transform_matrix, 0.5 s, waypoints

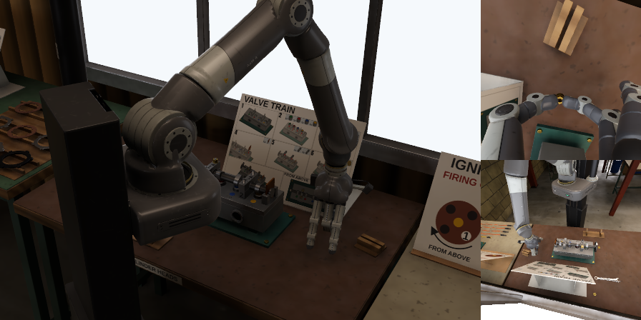R 568 65 51, 1 0 -100, -75 -66 -1, 6, tips 0 -17 158, 30 110 168, 0 12 160, -30 110 168. Base. Camera -316 -1042 1078, 41 76 -51, 88 -47 0
matrix: 0.661 -0.750 0.006 0.568 -0.750 -0.661 0.003 0.065 0.002 -0.007 -1.000 0.051; gripper: 0.006; thumb: 0.000 -0.017 0.158; index: 0.030 0.110 0.168; middle: 0.000 0.012 0.160; ring: -0.030 0.110 0.168
base: 0.000 0.000 0.000

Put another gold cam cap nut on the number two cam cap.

matrix: 0.829 -0.560 -0.003 0.550 -0.560 -0.829 0.004 0.090 -0.005 -0.002 -1.000 0.120; gripper: 0.000; thumb: 0.000 -0.013 0.156; index: 0.030 0.096 0.175; middle: 0.000 0.006 0.157; ring: -0.030 0.099 0.175
